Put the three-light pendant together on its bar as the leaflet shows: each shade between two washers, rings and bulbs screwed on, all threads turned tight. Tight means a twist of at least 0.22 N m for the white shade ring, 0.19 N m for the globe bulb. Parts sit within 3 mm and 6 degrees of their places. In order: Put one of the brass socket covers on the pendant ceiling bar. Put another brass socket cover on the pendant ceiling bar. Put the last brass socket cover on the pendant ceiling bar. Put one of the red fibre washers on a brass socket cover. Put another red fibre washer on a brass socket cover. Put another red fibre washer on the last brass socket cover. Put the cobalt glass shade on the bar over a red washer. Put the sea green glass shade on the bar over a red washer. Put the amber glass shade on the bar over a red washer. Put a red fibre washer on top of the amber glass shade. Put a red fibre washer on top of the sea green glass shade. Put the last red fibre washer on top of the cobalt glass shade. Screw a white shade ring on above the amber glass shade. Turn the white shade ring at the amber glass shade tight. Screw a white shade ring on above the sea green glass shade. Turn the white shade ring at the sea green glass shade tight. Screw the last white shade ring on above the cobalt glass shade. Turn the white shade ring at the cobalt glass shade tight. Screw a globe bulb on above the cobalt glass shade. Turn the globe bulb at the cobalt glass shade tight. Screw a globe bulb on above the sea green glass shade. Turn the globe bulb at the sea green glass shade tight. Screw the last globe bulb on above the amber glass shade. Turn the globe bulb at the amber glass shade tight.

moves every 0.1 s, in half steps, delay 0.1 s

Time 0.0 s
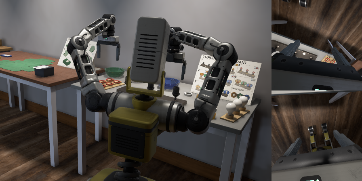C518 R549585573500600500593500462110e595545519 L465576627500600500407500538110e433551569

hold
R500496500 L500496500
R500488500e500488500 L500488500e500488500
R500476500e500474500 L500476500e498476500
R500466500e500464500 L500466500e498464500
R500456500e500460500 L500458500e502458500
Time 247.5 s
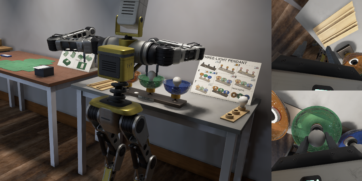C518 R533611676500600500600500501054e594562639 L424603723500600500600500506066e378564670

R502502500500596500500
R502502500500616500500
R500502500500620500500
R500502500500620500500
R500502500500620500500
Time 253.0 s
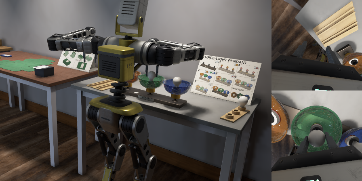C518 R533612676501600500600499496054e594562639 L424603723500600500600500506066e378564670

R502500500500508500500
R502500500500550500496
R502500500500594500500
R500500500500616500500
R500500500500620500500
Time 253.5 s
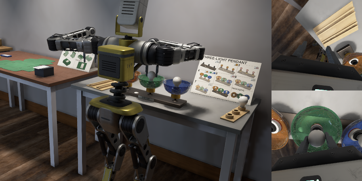C518 R533612676501600500594499466054e594562639 L424603723500600500600500506066e378564670

R500500500500620500500
R500500500500618500500
R500500500500618500500
R500500500500620500500
R500500500500620500500
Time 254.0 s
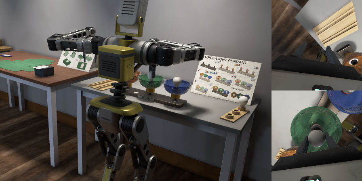C518 R533612676500600499522499402054e594563639 L424603723500600500600500506066e378564670

R500500502500620500500
R500500502500618500500e498492502
R500500502500618500500
R500500502500620500500
R500500502500620500500
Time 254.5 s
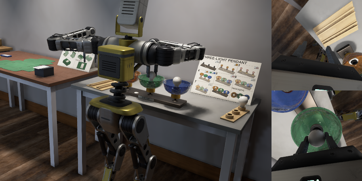C518 R533612676500600499416499446054e595562639 L424603723500600500600500506066e378564670

R500500502500620500500
R501500504500620500500
R501500504500618498500
R501500504500618498500
R502500502500620498500
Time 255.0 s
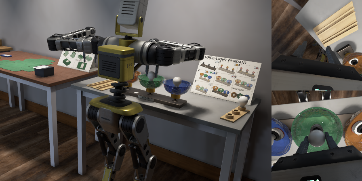C518 R533612676499600500414499551054e595562638 L424603723500600500600500506066e378564670

R502500502500620498500
R504500503500620498500
R504500503500612498500
R504500503500570500500
R504500503500526500500
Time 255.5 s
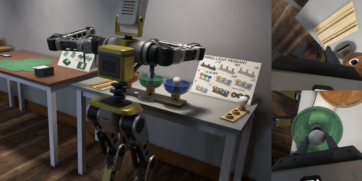C518 R533612676499600501497499600054e595563639 L424603723500600500600500506066e378564670

hold
hold
R504500501500500498511
hold
hold
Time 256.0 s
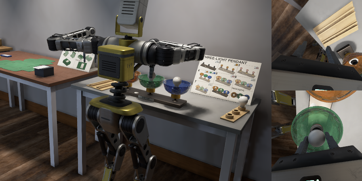C518 R533612676500600501518499598065e595563638 L424603723500600500600500506066e378564670

hold
R498500500500490500500
R498500500500450500500
R500500500500408500500
R500500500500390500500
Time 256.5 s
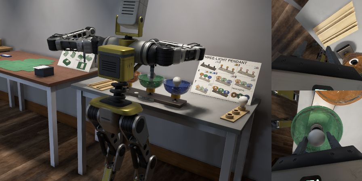C518 R533612676500600501493499600065e595563638 L424603723500600500600500506066e378564670

R500500500500386500500
R500500500500384500500
R500500500500384500500
R500500500500384500500
R500500500500384500500
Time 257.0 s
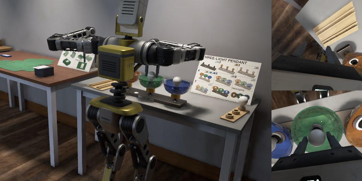C518 R533612676499600500414499551065e595563638 L424603723500600500600500506066e378564670

R500500500500384500500
R500500500500384500500
R500500500500384500500
R500500500500384500500
R500500500500386500500
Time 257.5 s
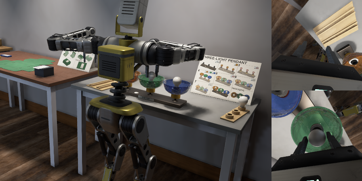C518 R533612676499600500415499448065e595563638 L424603723500600500600500506066e378564670

R500500500500386500500
R500500500500384500500
R500500500500384500500
R500500500500384500500
R500500500500384500500
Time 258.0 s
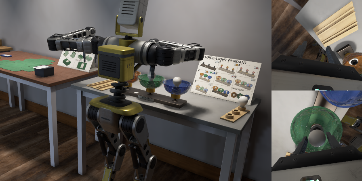C518 R533612676500600499506499400065e594563639 L424603723500600500600500506066e378564670

R500500500500384500500
R500500500500392500486
R500500500500432500500
hold
hold
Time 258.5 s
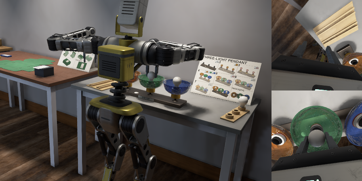C518 R533612676500600500585499447054e594563639 L424603723500600500600500506066e378564670

R500500500500508500500
R500500500500548500496
R500500500500594500500
R500500500500614500500
R500500500500618500500
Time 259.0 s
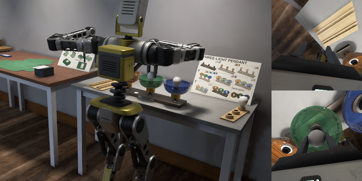C518 R533612676500600500561499421054e594563639 L424603723500600500600500506066e378564670

R500500500500618500500e502494498
R500500500500618500500
R500500502500618500500
R500500502500618500500
R500500502500618500500
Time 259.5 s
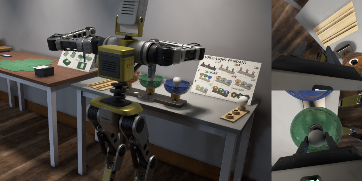C518 R533612676500600499457499410054e595562639 L424603723500600500600500506066e378564670

R500500502500618500500
R500500502500618500500
R500500502500618500500
R501500504500618500500
R501500504500618500500
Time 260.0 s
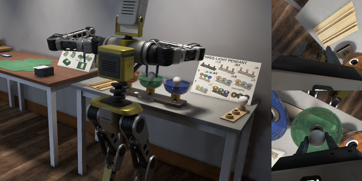C518 R533613676499600500400499497054e595563638 L424603723500600500600500506066e378564670

R501500504500618498500
R502500502500616498500
R502500502500606498500
R504500503500590498500
R504500503500566498500
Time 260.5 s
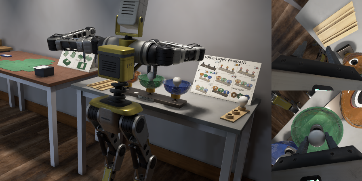C518 R533613676499600500455499590054e595563638 L424603723500600500600500506066e378564670

R504500503500546500500
R502500502500526500500
hold
hold
R500500502500502500510
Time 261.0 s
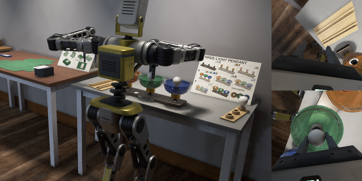C518 R533613676500600500481500598054e595564638 L424603723500600500600500506066e378564670

hold
R498500500500502500500
hold
R500496500
R500472500
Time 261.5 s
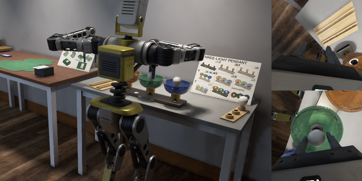C518 R533613676500600501483499598064e595564638 L424603723500600500600500506066e378564670

R506446499500496500510
R535444493500474500500
R569460488500452500500
R593484484500440500500
R606502484500436500500
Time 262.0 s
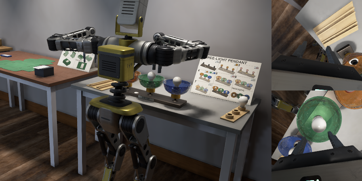C518 R540602675500600501465499594074e599559634 L424603723500600500600500506066e378564670

R610512482498434500500
R610514480498434498500
R608514480500436498500
R609514478500436500500
R609514476500436500500
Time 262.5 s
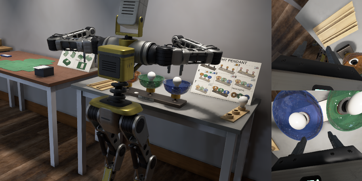C518 R573605669499600500415500552074e611562612 L424603723500600500600500506066e378564670

R609514474500436500500
R607514474500434498500
R607514472500434498500
R608514470500434500500e506494444
R606514466500436500500 Le500500500
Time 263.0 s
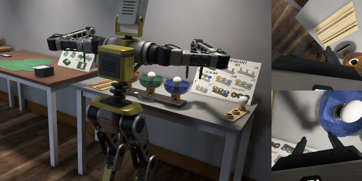C518 R602609662499600500400499495074e616564593 L424603723500600500600500506066e378564670

R604512465500436498500
R605514463500434498500
R605516461500434500500
R605514459500436500500
R602514457500436498500
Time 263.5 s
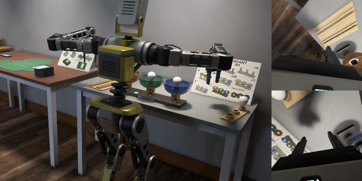C518 R631612652499600500421499439074e616563582 L424603723500600500600500506066e378564670

R602514457500434498500
R602514457500434500500
R600514455500436500500
R600514455500436498500
R595512458500438498500
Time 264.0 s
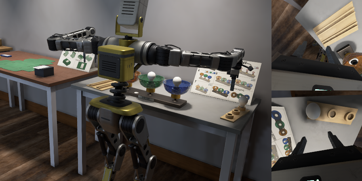C518 R658616639499600500469499405074e616564581 L424603723500600500600500506066e378564670

R574510467500452498500
R550506479500468498500
R524502491500482498500
hold
hold
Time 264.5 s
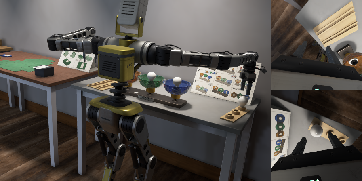C518 R673618632500600500500500400074e616564588 L424603723500600500600500506066e378564670

R500500500
R502502500
R502522500
R500542502
R500552502
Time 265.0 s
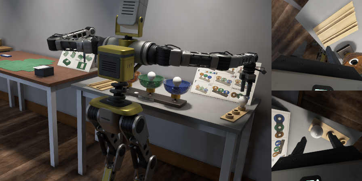C518 R673622632500600500501500400074e616565588 L424603723500600500600500506066e378564670

R500552500
R500546500
R500536500
R500520500
R500508500
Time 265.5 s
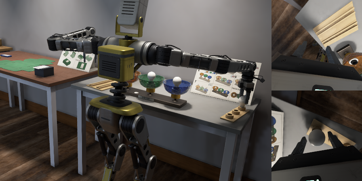C518 R673633632500600500501500400074e615570590 L424603723500600500600500506066e378564670

hold
R500500500500500500476
hold
hold
hold
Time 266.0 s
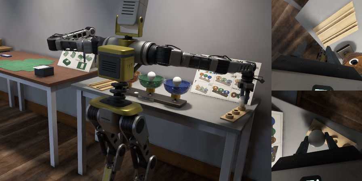C518 R673634632500600500501500400054e615570590 L424603723500600500600500506066e378564670

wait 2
R498472500500500500504
R493444505500496500500
R464440525500486500500
R431454544500474500500
R413464555500468500500
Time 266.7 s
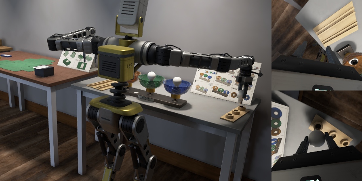C518 R668624636501600500508500400054e616567587 L424603723500600500600500506066e378564670

R408470557500470502500
R408474559500470502500
R408476561500470502500
R408476561500470502500e501490522
R408476559500470502500
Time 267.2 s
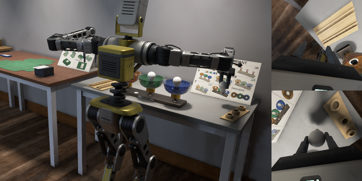C518 R643616652501600500536500407054e616565584 L424603723500600500600500506066e378564670

R408476557500470502500
R408476557500470500500
R406476557500470500500
R405476554500470502500
R405474550500470502500
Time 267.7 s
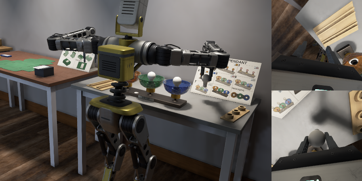C518 R618610667500600500561500421054e615563594 L424603723500600500600500506066e378563670

R404474548500470500500
R402476546500470500500
R400476544500470500500e483486560
R401476542502470502500e478484563
R399476537500470502500e474484563 Le500500500
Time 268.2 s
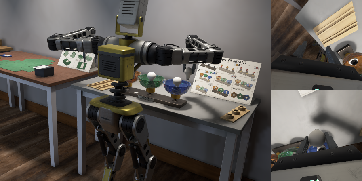C518 R591603680501600500581499441054e612561610 L424603723500600500600500506066e378563670

R398476535500470500500
R398476533500470500500
R396474529500470500500
R397474527502470500500e454470562
R395476525502470502500e451462557
